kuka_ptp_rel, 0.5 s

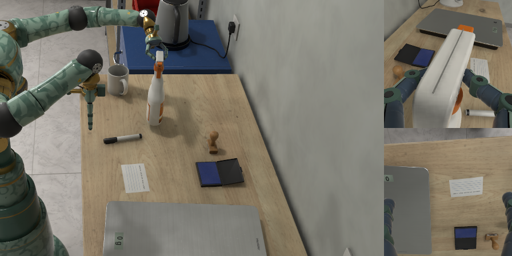R joints 162 64 -128 102 121 -109 -56, 313 -293 318, 0 0 -100, 0 100 0, 83, tips 0 -50 96, 0 49 97. L joints 95 32 -77 57 -35 61 -155, 550 48 279, 18 -93 -31, -98 -19 -1, 19, tips 0 15 95, 0 -14 96. Torso joints 410. Camera 283 -1509 1314, 20 74 -64, 98 -16 11

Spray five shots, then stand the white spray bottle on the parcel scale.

R: PTP_REL {A1 -0.07, A2 -0.10, A3 0.01, A4 -0.13, A5 0.02, A6 0.02, A7 -0.06}
L: PTP_REL {A1 -1.05, A2 4.44, A3 0.51, A4 4.78, A5 4.70, A6 10.20, A7 -5.32}
L: GRIP(4.0)
